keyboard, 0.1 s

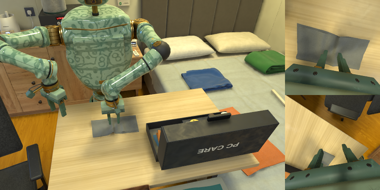R -373 630 737, 0 100 0, -84 0 55, 61. L -145 778 826, -1 100 -1, -98 -1 -18, 32. Base. Camera 811, 0 59 81, 100 0 0

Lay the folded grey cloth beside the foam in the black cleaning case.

L> d1 f3 w1 z8
